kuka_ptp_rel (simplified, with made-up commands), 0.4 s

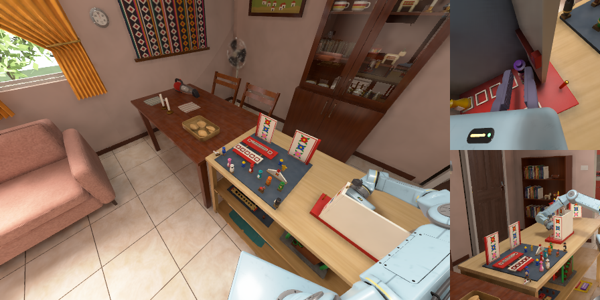R joints 46 72 43 75 -52 129 -6, 499 -136 90, -67 63 -40, 69 73 0, 20. Torso joints 526. Base. Head 22 43. Camera 17 215 718, 68 27 -69, 37 -93 0

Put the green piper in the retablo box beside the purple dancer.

PTP_REL {A1 -0.29, A2 0.18, A3 -0.25, A4 -1.65, A5 -1.42, A6 2.26, A7 -1.75}
